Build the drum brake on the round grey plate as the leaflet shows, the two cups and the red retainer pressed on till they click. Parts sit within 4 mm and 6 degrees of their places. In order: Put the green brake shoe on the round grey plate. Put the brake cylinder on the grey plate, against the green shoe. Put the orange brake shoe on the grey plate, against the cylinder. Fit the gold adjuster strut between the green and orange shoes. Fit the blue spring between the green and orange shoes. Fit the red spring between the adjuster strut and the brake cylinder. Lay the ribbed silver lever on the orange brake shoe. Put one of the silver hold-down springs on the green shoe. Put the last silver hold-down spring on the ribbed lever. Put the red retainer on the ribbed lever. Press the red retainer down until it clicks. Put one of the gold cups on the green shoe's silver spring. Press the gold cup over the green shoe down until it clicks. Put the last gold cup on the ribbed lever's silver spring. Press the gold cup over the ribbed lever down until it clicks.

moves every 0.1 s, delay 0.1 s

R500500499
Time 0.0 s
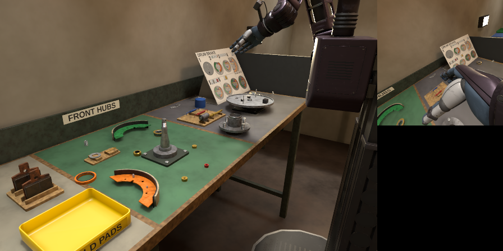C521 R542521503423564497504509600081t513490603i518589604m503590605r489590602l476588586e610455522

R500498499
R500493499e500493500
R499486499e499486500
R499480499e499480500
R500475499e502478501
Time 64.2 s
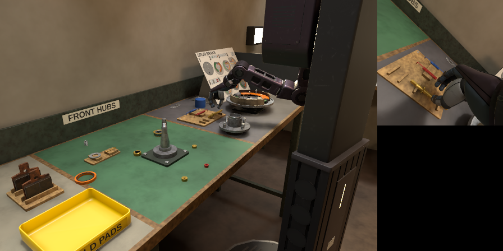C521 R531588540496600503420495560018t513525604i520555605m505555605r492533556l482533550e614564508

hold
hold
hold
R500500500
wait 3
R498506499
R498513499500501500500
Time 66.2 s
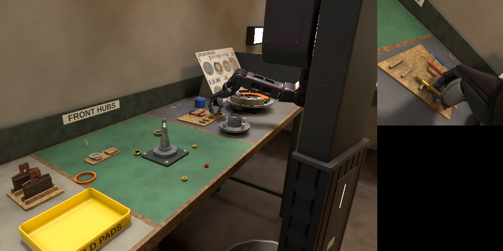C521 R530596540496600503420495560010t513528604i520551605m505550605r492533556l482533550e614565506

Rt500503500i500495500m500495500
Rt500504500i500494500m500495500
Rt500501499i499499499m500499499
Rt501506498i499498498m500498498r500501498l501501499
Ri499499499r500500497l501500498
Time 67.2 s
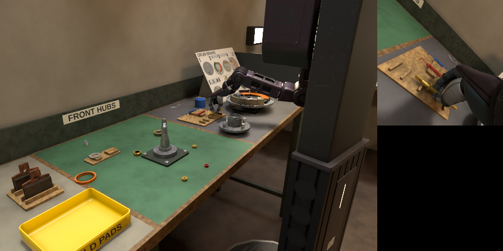C521 R530593539496600503420495560006t513529604i521547605m506547606r492534553l482533547e614565506

hold
R499499500
hold
hold
R497494512
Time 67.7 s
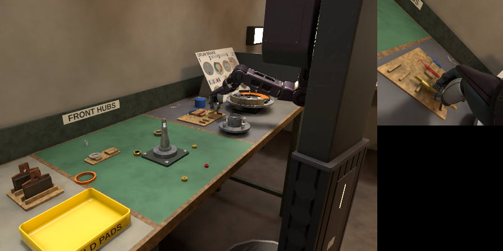C521 R530591540496600503420495560006t513529605i521547605m506547606r492535551l482534546e614565506

R496488527
R498483544
R503480553501499500500
R514476557
R525474556
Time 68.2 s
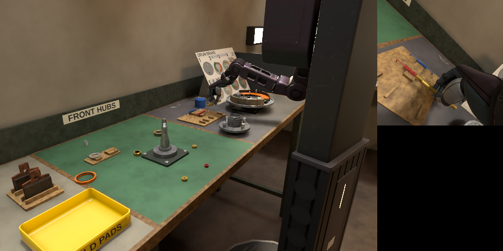C521 R530584559496600504420495560006t513529605i521547605m506547606r492535551l482534546e612558521

R537473549e531472536
R547474540e543469530
R557478526
R562484513501499499500
R559496500
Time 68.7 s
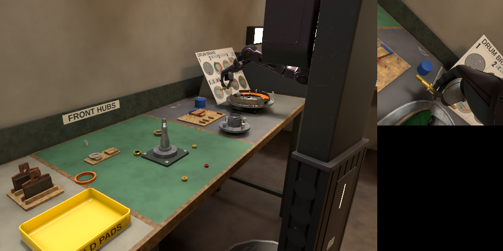C521 R550573579496600504420494560006t513529605i521547605m506547606r492535551l482534546e628547532

R551509492
R533519491
R516521495
R504516498
R500508499
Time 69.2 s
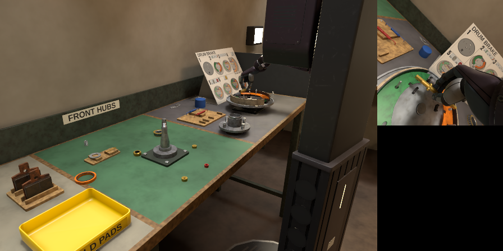C521 R572577578496600505419494559006t513529605i521547605m506547606r492535551l482534546e648541526

R499502499
hold
hold
hold
Rt502506498m499496498
hold
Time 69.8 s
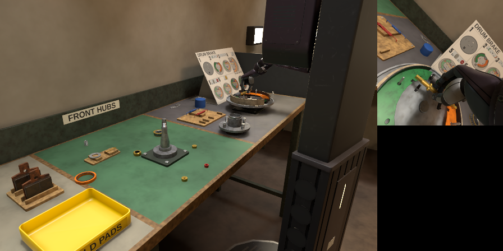C521 R572579577497600505419494559006t513529605i521547605m506547606r492535551l482534546e648542525

hold
R499505500
R499510500500501499500
R500509499
R499504499
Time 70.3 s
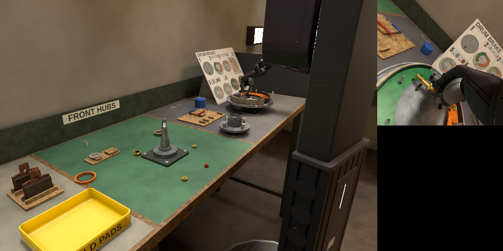C521 R572581578497600505420495559005t514529604i521547605m505546605r492535551l482534546e647543524

R499501499
Rt500507498m500498499
hold
hold
hold
